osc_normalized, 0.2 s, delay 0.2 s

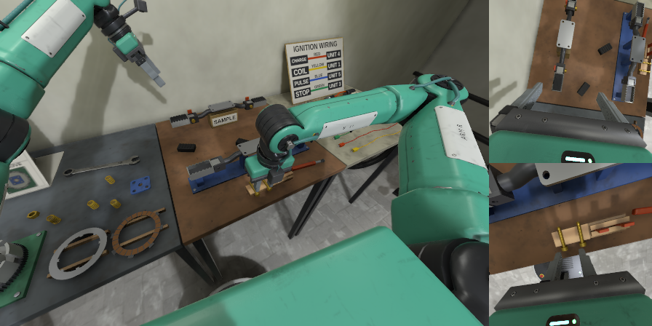R 382 -171 886, 11 1 -99, 6 -100 0, 34. L 775 57 1083, 6 -42 -90, -99 -14 0, 110. Head -19 46. Camera 132 -26 1272, 66 -23 -72, -32 -95 0

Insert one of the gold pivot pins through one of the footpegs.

[-0.001, 0.000, -0.005, -0.007, -0.004, 0.008, 0.39, 0.000, 0.000, 0.000, 0.000, 0.000, 0.000, -1.00, 0.000, 0.000]
